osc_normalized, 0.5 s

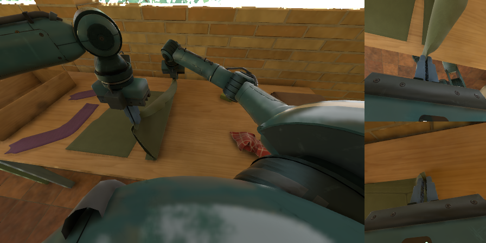R 681 -331 132, 47 -31 -83, -53 -85 1, 8. L 378 -43 216, 0 -1 -100, -61 -79 1, 3. Base. Head -30 48. Camera 98 -39 477, 58 -34 -74, -50 -87 0

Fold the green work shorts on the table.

[-0.061, -0.077, 0.001, 0.000, 0.000, 0.000, 0.88, 0.000, 0.000, 0.000, 0.000, 0.000, 0.000, 1.00, 0.062, 0.088, 0.000, 0.000, 0.000]
